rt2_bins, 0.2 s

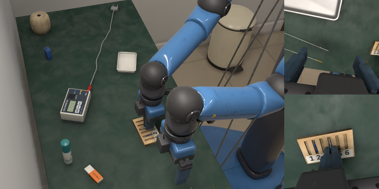R 442 38 25, 0 0 -100, 6 -100 0, 2. L 470 271 176, 0 0 -100, 0 -100 0, 94. Camera 741 718 998, -24 -62 -75, -95 32 5

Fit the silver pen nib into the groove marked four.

0 128 128 127 128 128 128 206 128 128 128 128 128 128 0
